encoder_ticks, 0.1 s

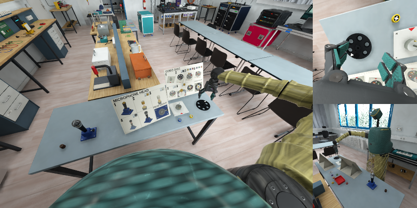R joints 93 75 72 101 88 75 -132, 671 -544 1000, 0 0 -100, 37 93 0, 90. Torso joints 809. Base. Head -10 50. Camera 126 -15 1653, 63 -11 -77, -17 -98 0
3111,2901,2865,3197,3051,2904,543,90,809,0,0,2048,1933,2617

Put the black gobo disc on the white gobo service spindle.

3106,2904,2855,3158,3051,2886,514,90,809,0,0,2048,1934,2617
